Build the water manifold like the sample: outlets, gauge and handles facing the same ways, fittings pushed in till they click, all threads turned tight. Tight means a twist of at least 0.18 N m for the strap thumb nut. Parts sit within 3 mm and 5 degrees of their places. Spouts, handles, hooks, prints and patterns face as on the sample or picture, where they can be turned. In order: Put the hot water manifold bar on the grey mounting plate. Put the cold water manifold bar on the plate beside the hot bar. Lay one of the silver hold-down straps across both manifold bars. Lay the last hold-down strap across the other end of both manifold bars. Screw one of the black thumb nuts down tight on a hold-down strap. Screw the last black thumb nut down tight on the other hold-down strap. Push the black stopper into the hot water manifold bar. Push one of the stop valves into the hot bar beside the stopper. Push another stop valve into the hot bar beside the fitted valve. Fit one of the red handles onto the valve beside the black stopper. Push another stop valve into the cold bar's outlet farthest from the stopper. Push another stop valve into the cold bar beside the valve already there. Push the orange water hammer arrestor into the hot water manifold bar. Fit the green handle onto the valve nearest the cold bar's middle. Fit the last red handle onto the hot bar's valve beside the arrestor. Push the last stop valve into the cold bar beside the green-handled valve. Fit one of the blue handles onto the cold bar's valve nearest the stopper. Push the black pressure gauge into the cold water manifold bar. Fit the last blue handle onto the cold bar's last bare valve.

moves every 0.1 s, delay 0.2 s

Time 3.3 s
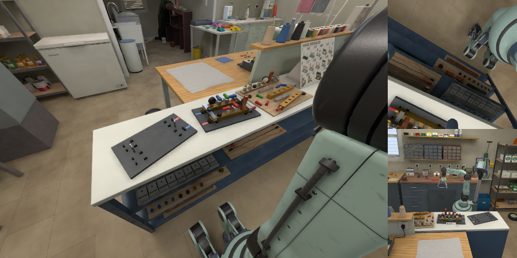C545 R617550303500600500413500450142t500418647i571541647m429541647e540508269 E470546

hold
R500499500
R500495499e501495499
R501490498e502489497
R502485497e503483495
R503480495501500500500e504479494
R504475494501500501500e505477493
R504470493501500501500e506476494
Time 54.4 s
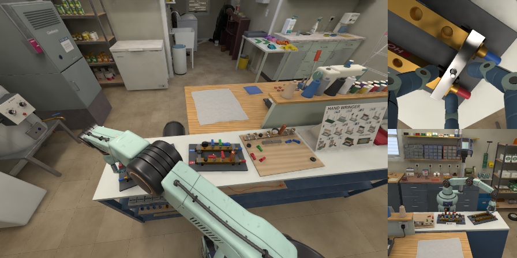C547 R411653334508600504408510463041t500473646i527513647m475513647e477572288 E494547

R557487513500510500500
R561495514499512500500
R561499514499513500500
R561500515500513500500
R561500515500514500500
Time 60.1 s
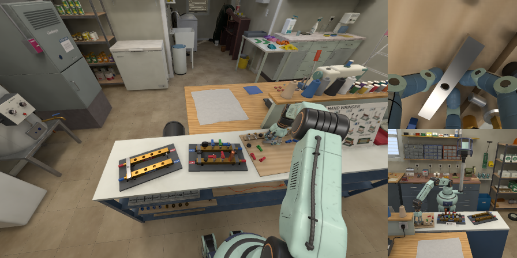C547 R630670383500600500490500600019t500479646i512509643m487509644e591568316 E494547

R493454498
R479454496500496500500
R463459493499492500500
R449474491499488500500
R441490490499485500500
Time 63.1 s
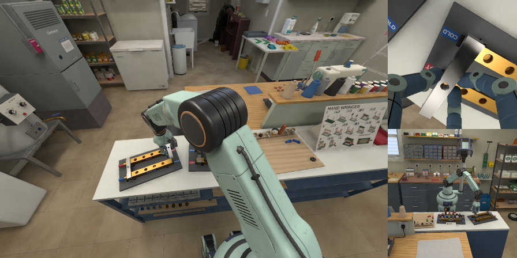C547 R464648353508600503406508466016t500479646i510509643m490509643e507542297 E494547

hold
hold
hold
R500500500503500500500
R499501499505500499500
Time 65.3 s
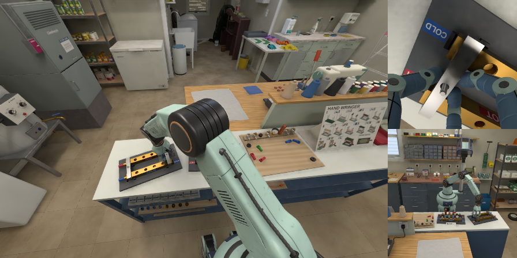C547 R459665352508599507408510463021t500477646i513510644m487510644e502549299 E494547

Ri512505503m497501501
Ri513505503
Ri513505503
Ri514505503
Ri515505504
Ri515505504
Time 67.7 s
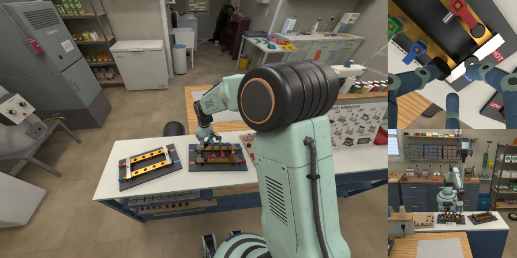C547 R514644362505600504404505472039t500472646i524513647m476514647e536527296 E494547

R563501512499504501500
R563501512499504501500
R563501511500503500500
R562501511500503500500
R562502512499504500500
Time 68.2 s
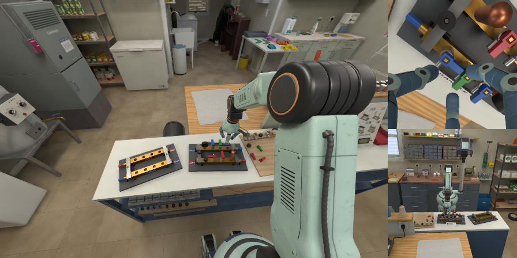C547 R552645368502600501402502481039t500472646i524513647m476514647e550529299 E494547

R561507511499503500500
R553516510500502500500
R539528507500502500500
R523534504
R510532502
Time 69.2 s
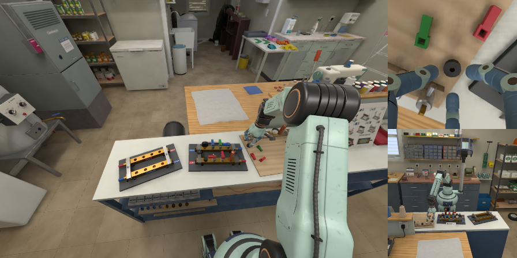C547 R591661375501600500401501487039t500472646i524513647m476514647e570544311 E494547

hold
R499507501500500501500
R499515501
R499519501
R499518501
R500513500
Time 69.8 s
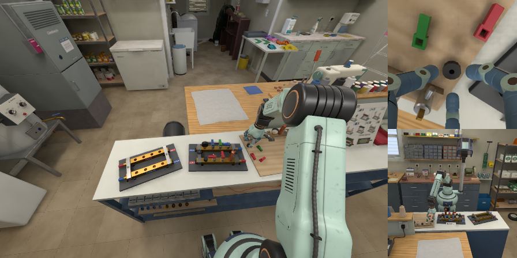C547 R591663375500600500401500487039t500472646i524513647m476514647e570546312 E494547

R500510499
hold
R500501500
hold
hold
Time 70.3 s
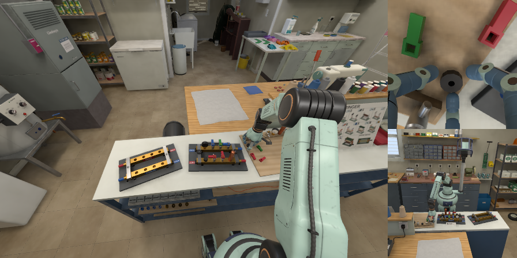C547 R591671375500600500401500487039t500472646i524513647m476514647e571550315 E494547

Rt500505501i495497500m506496500
Rt500511501i489494500m511494500
Rt500512500
Rt500505498i493496497m507495497
Rt500511494i485492492m515491491
R500501500t500517490i478487485m523486484
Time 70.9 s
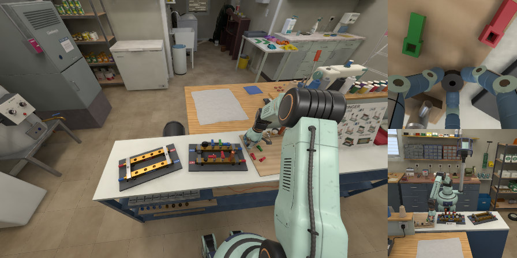C547 R591671376500600500401500487024t500480648i518510648m483510648e571550315 E494547

R500498500t500519490i477487485m524487484
R500488500
R500475500m523487485
R499463500
R494456499
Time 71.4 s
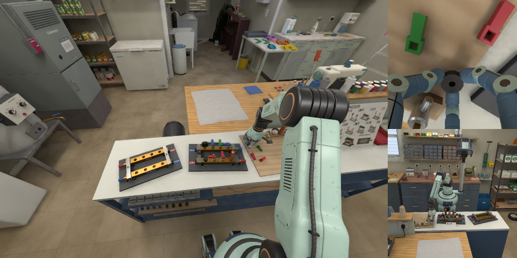C547 R591667375500600500401500487022t500481646i516509646m484509646e571549314 E494547

R480455496500496500500
R466460492500491500500
R453475488500487500500
R443490486499484500500
R440499486499482500500
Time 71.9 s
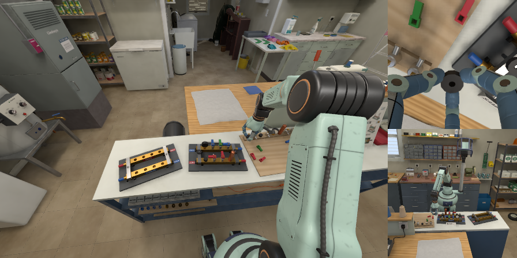C547 R580645373500600501402500478022t500481646i516509646m484509646e564535304 E494547

R439501487500481501500
R439502486500480501500
R440502486500479501500
R439502486499477500500
R440502486499477500500
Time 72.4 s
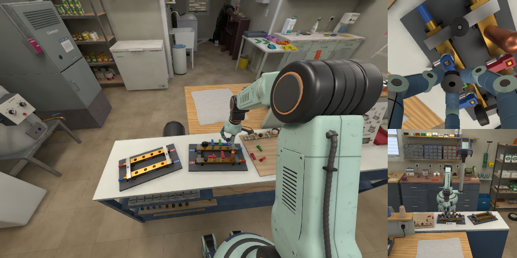C547 R547645365500600501416500445022t500481646i516509646m484509646e550528298 E494547

R440502486500477501500
R439502486500476501500
R441502486500476501500
R440502485500475501500
R439502485500474500500
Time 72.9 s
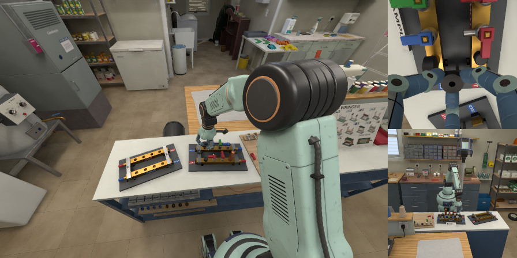C547 R514646358500600500448500415022t500481646i516509646m484509646e536527295 E494547

R440502486499475500500
R440502486499476501500
R440502486500476501500
R439502486500475501500
R439503486500476501500
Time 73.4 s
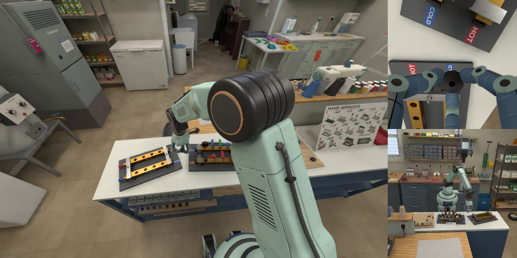C547 R481647350501600500493500400021t500481646i516509646m484509646e521531294 E494547

R439502486500477501500
R440502486500478501500
R441502486500479501500
R441502486500480500500
R441502486500482500500
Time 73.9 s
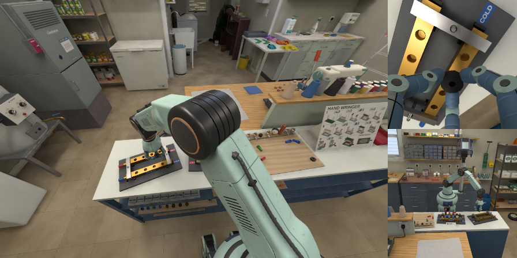C547 R447648342500600500537500407021t500481646i516509646m484509646e504540293 E494547

R441503486500483501500
R447503487500486501500
R455504489500489501500i478486486
R469510493500493501500
R484516497500496501500
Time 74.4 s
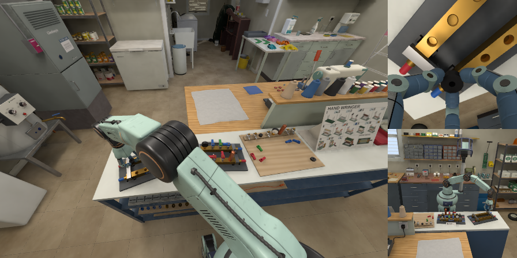C547 R417649335501600500564499423022t500481646i516509646m484509646e486557290 E494547

R494512499
hold
R500500500
hold
R500501500501500500500
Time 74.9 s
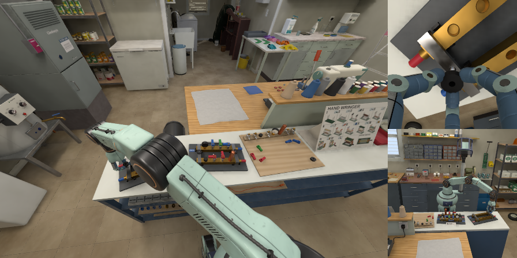C547 R410654334500600500568500427022t500481646i517509646m484509646e480567289 E494547

R500504500
R500507500501500499500
R500508500
R500508500
R500507500
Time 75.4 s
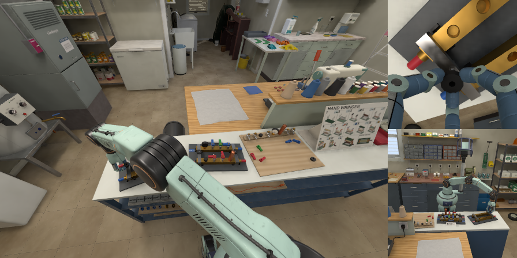C547 R410656334501600501568500427022t500481646i517509646m484509646e480567289 E494547

R500507500500504500500
R500504500501524501500
R500502500501547501500
R500500500500557500500
R500500501499558500500
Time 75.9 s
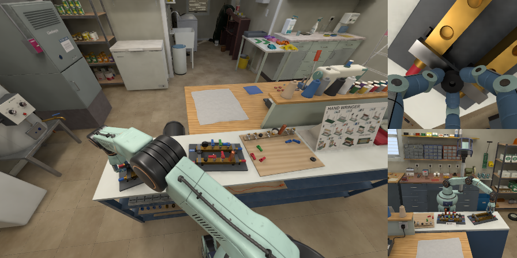C547 R410659334500600502547501412022t500481646i517508646m485510646e479569289 E494547

R500500501500559500500
R500500500500559500500i476488485m522486486
R500500500500560501500
R501500500500560501500
R501500500500559500500
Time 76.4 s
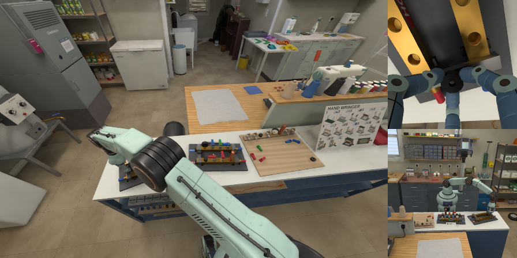C547 R410659334501600500443501418021t500481646i517509646m485509646e479570290 E494547

R500500500500558500500
R500500500500559500500
R500500500500559500500
R500500500500559501500
R500500500500560501500
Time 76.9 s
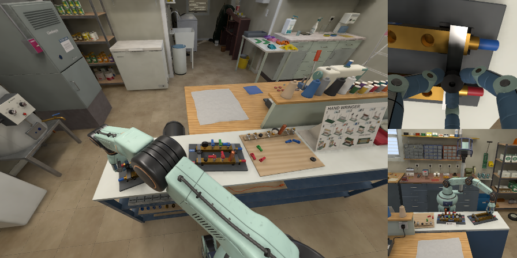C547 R410659334501600500401501514022t500481646i516509646m484509646e479570290 E494547

R500500500500560501500
R500500499499559500500
R500500499499558500500
R500500500500558501500t500517491i478486485
R500500499501559501500
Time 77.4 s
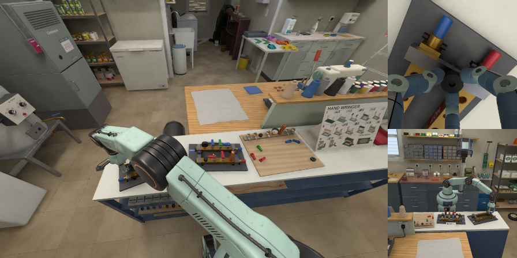C547 R410659334499600499469500595022t500481646i516509646m484509646e480569290 E494547

R500500499500560500500
R499500500500559500500
R499500500500559501500
R500499500500559501500
R499499500500559501500
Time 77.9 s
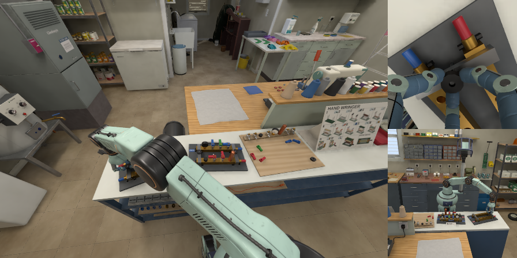C547 R410660334499600501571500570022t500481646i517509646m484509646e480568290 E494547

R499500500500558500500
R499499500500556500500
R499499500500535500500
hold
hold
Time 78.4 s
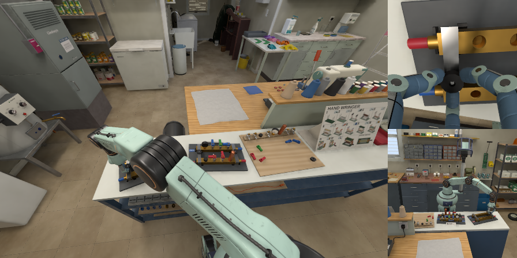C547 R410659334500600501597500474022t500481646i517509646m484509646e479569289 E494547

R500499500501500500500
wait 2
Rt500513494i482490490m518489490
Rt500505498i494497497m506496497
Rt500499500i501500500m499500500
Rt500497500i503501500m497502500
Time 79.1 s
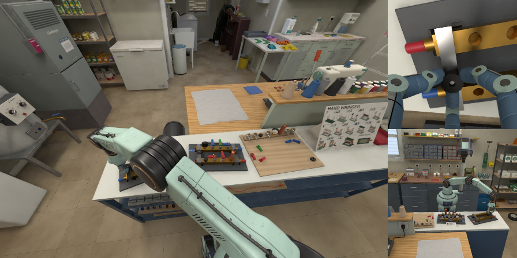C547 R410659334500600502595500470022t500480646i517509646m484509646e480568289 E494547

Rt500495500i504502500m496502500
Rt500493500i505503500m494504500
R500501500t500496500m495503500
hold
R500500500500496500500m499500500
R500500500500476500500i500501500
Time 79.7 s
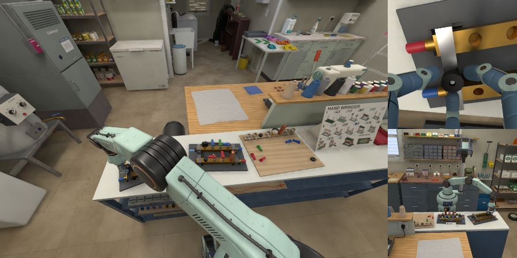C547 R410659334500600502595501470035t500474646i522512646m479513647e479568289 E494547

R500500500500454500500
R500500500500443500500
R500500500500441499500
R500500500500440499500
R500500500500440500500
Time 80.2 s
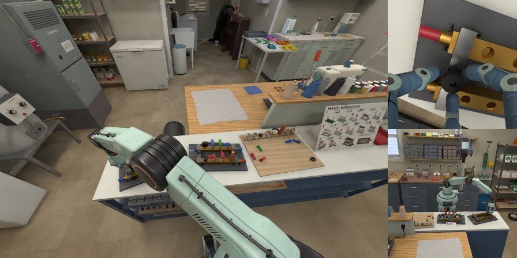C547 R410659334499600502596500527038t500473646i523513646m477513647e480568289 E494547

R500499501500442500500
R500499500500441499500
R500500500500441499500
R500500500500442500500
R500500500500441500500
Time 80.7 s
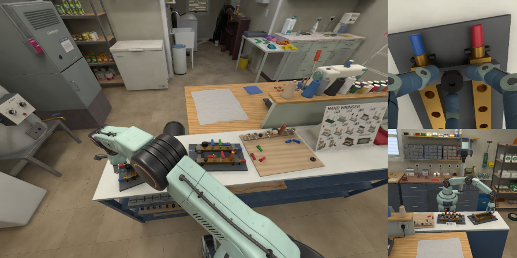C547 R410659334499600501518500598038t500473646i523513646m477513647e480568290 E494547

R500500500500441499500
R500500500500441499500
R500501500500442499500
R500500500500442499500
R500500500500441500500
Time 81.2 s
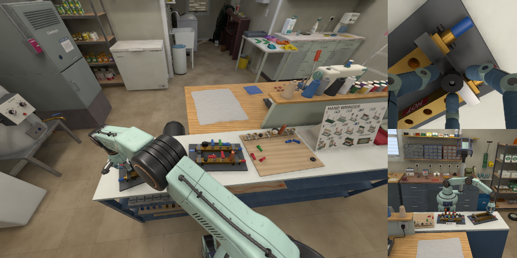C547 R410659334500600500420500560038t500473646i523513646m477513647e480569290 E494547

R500500500500441500500
R500500500500441499500
R500500500500441499500
R500500500500440500500
R500499500500441500500
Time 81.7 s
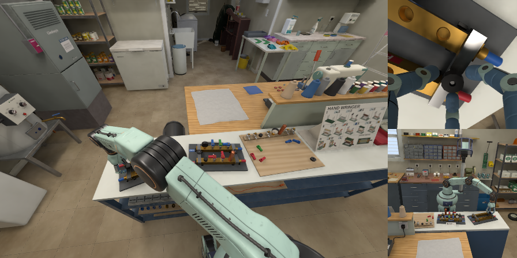C547 R410659334501600500410501456038t500473646i523513646m477513647e479570290 E494547

R500499500500442499500
R500500500500440499500
R500500499500445500500
R500500500500466500500
R500500500500488500500
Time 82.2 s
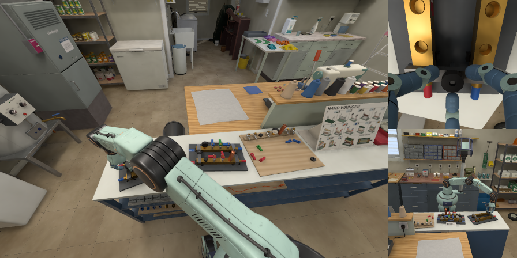C547 R410659334502600501501501400038t500473646i523513646m477513647e479570290 E494547

hold
hold
Rt500505500i495497500m505497500
Rt500511500i490494500m510494500
Rt500511500
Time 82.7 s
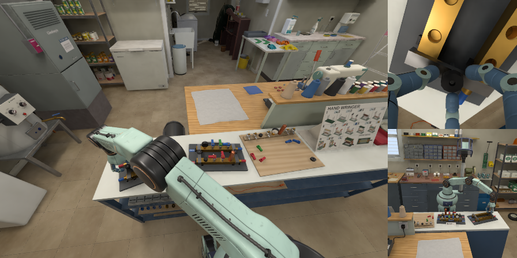C547 R410659334501600501531501405037t500473646i523513646m477513647e479569289 E494547

Rt500504498i494496497m507496497
Rt500509495i487492492m514492492
Rt500516490i478488485m522487485
R500500500500504500500t500517491i478488486
R500499500500525500500
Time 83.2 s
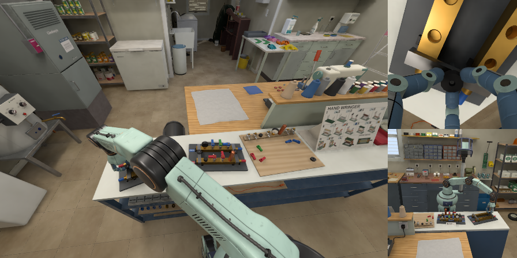C547 R410659334501600501531501405023t500480646i517509646m484509646e479569289 E494547

R500499500500547500500i479488487
R500499500500557501500
R500499500500558501500
R500499500500559500500
R500499500500560500500
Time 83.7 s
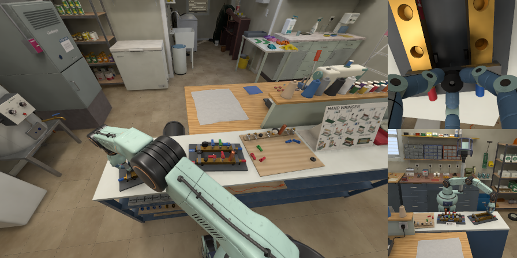C547 R410659334501600500463501407022t500481645i516509646m484509646e479570290 E494547

R500499500500560500500
R500499500500560500500
R500499500500559500500
R501499500500558501500
R501499500500559501500
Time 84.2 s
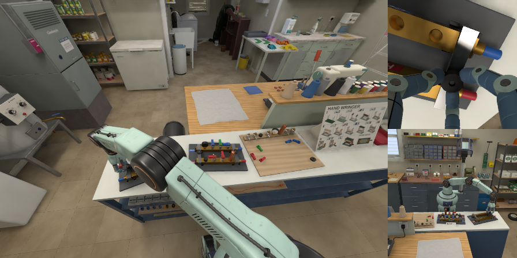C547 R410659334501600499400501492022t500481645i516509646m484509646e479570290 E494547

R500499500500559500500
R500499499500559500500
R500499499500560501500
R500499500500559501500
R500499500500560500500
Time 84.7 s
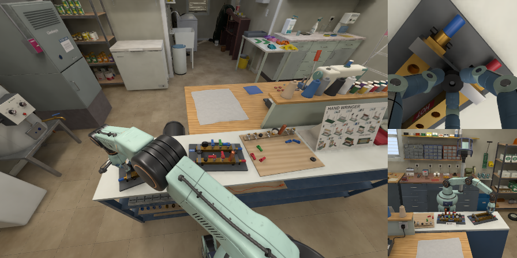C547 R410659334499600500448500585022t500481645i516509646m484510646e480569290 E494547

R500499499500560500500m520486486
R500499499500558501500
R500499500500559501500
R500499500500560500500
R499499500500560500500
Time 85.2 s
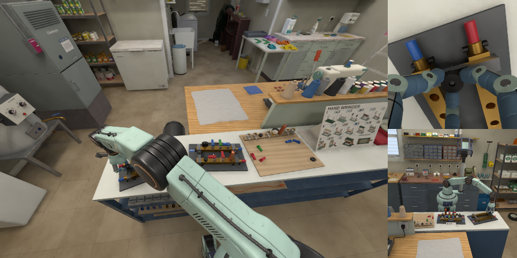C547 R410660334499600501553500585022t500481645i516509646m484509646e480568290 E494547

R499499500500560501500
R500499500500559501500
R500499500500554500500
R499499500500535500500
R499499500501513500500
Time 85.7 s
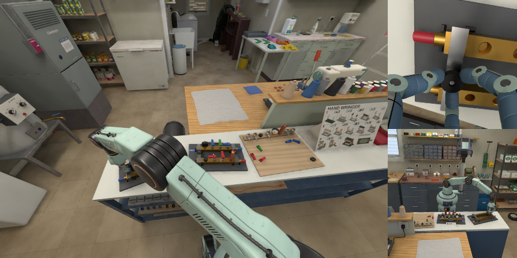C547 R410660334499600501600501490022t500481645i516509646m484509646e480568290 E494547

R500499500
hold
Rt500512494i484491491m516490490
Rt500504498i494497497m506496497
Rt500499500i501500500m499500500
Rt500497500i503501500m498501500
Rt500496500i504502500m496502500
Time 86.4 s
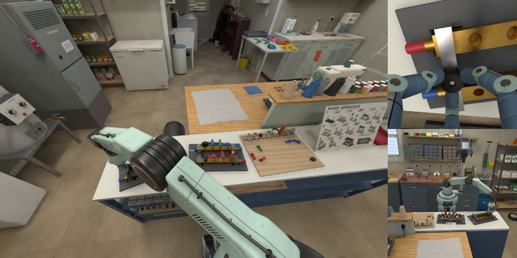C547 R410660334500600502595501470023t500480645i516510646m483509646e480568289 E494547

hold
Rt500499500m498501500
Rt500498500i502501500m498502500
R500500500500496500500t500498501i502501501
R500500500500476500500t500497501m498502500
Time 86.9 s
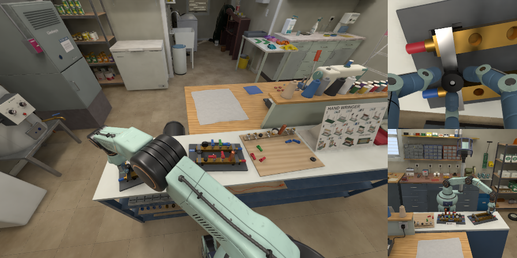C547 R410659334500600502595501470032t500476645i521512646m479511646e480568289 E494547

R500500500500453500500
R500500500500443499500i501501500
R500500500500441499500
R500500500500441499500
R500500500500442500500
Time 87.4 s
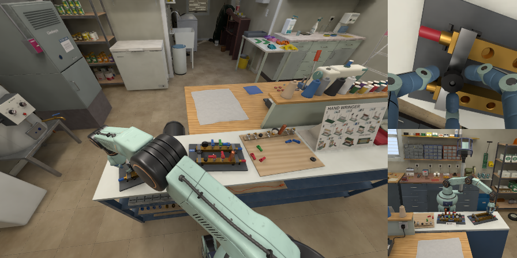C547 R410659334499600502596500527037t500473646i523513647m477513646e480568289 E494547

R500500500499441500500
R500500500500441499500
R500500500500442499500
R500500500500441500500
R500501500500441500500
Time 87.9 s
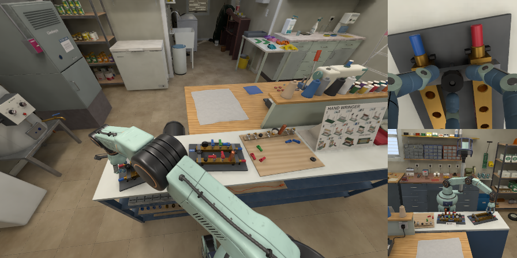C547 R410659334499600500520500598038t500473646i523514647m477514646e480568290 E494547

R500500500500441499500
R500500500500442499500
R500500500500442500500
R500500500500441500500
R500500500500442499500
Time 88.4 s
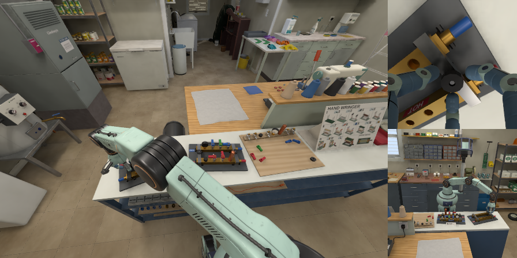C547 R410659334500600500421500561038t500473646i523514647m477514646e480569290 E494547

R500500500500441499500
R500500500500441500500
R500500500500441500500
R500500500500442499500
R500500500500442499500
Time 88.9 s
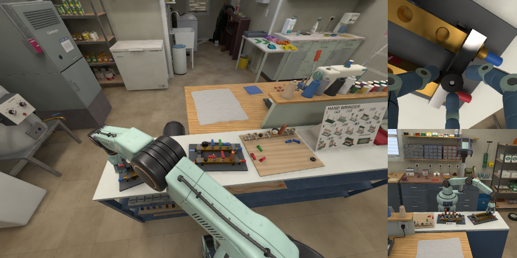C547 R410659334501600500406501467038t500473646i523514647m477514646e479570290 E494547

R500500500500441500500
R500500500500442500500
R500500500500442500500
R500500499500441500500
R500500500500446500500
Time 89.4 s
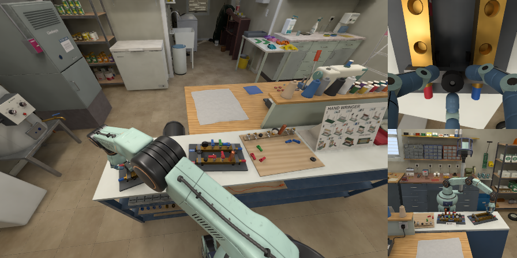C547 R410659334501600501498501400038t500473646i523514647m477514646e479570290 E494547

R500500500500467500500
R500500500500488500500
hold
hold
Rt500505500i495497500m504497500
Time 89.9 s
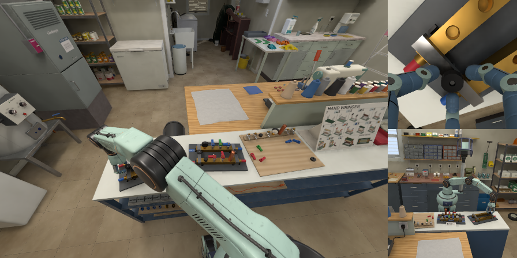C547 R410659334501600501567501426038t500473646i523514647m477514646e479569289 E494547

Rt500511500i490494500m509494500
Rt500511500m509494500
Rt500504498i494496497m506497498
Rt500509495i487492492m511494493
Rt500515491i480488487m518490488
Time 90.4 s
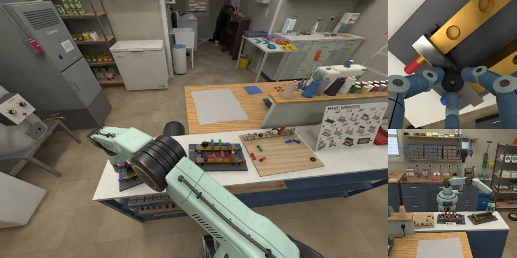C547 R410659334500600501567501426024t500480647i518510648m482510647e479569289 E494547

R500500500500504500500m518490489
R500499500500524500500
R500499500500546500500t500512495i484491491m514492493
R500499500500557500500t500512494m514491492
R500499500500559500500t500514493i481489489m517490490
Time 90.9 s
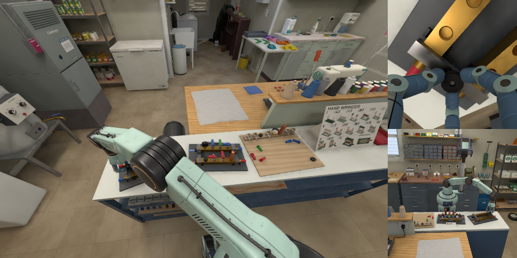C547 R410660334501600501547500412022t500481646i517509646m484509645e479569289 E494547

R500499500501559500500t500516492i479488487m519489489
R500499500501558500500t500517491i478487486m520488487
R500499500500559501500
R500499500500558501500m520488488
R500499500500558500500
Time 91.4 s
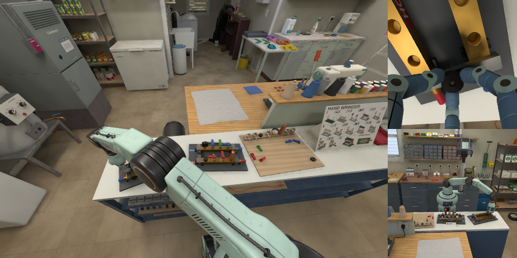C547 R410660334502600501442501419022t500481645i517509646m484509645e479570289 E494547

R500499500500559500500
R500499500500559501500
R500498500500559501500
R500498500500558501500
R500499500500559500500
